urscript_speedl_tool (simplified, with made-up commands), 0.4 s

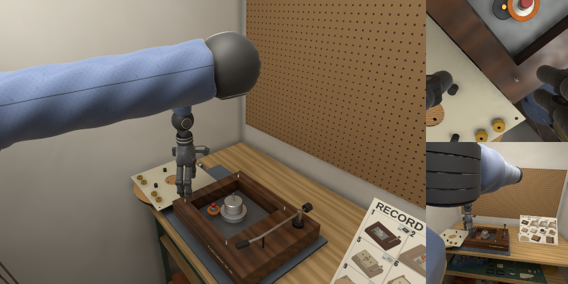R -122 644 895, 0 100 0, -15 0 -99, 96, tips 0 -63 177, 15 55 178, -15 55 178. Base. Camera 796, -2 47 88, 100 5 0

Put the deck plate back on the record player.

speedl(in_tool([-0.138, -0.045, 0.006, 0.00, 0.02, 0.59]), a=5)
rq_move(105)
set_thumb([0.000, 0.003, 0.000])
set_index([0.000, -0.003, 0.000])
set_middle([0.000, -0.005, 0.000])
set_base([0.000, 0.000, 0.000])
